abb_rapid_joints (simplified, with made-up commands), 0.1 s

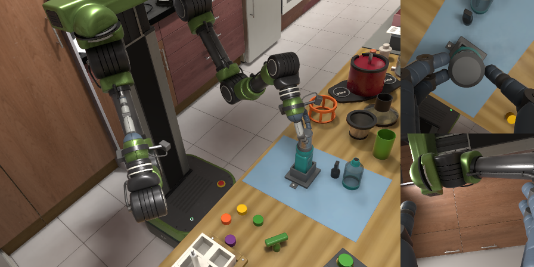R joints 35 32 95 -4 104 2, 337 -390 1186, -81 58 -2, -4 -8 -100, 126, tips 0 -75 146, 12 74 147, -12 74 147. L joints -21 36 100 15 -96 136, 661 8 967, 29 16 -94, 43 -90 -2, 42, tips 0 30 145, 12 -29 147, -12 -28 146. Torso joints 497. Base. Camera 976 -772 1745, -53 53 -66, 79 60 -15
T_ROB_R: MoveAbsJ [34.9,32.5,94.9,-3.5,103.7,2.4], v10, fine, tool0;
T_ROB_R: g_MoveTo 126.1;
T_ROB_R: Set_thumb [0.0,-74.8,145.6];
T_ROB_R: Set_index [11.5,73.6,146.7];
T_ROB_R: Set_middle [-11.5,73.6,146.7];
T_ROB_L: MoveAbsJ [-20.8,36.2,100.2,14.6,-95.5,136.1], v10, fine, tool0;
T_ROB_L: g_MoveTo 41.7;
T_ROB_L: Set_thumb [0.0,30.0,144.7];
T_ROB_L: Set_index [11.5,-29.4,146.7];
T_ROB_L: Set_middle [-11.5,-28.3,146.3];
Set_torso [497.0];
Set_base [0.0,0.0,0.0];

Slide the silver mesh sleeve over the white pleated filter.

T_ROB_L: MoveAbsJ [-18.3,40.3,97.3,18.6,-96.8,129.5], v200, fine, tool0;
T_ROB_L: g_MoveTo 73.9;
T_ROB_L: Set_thumb [0.0,50.0,145.7];
T_ROB_L: Set_index [11.5,-48.4,146.7];
T_ROB_L: Set_middle [-11.5,-48.3,146.3];
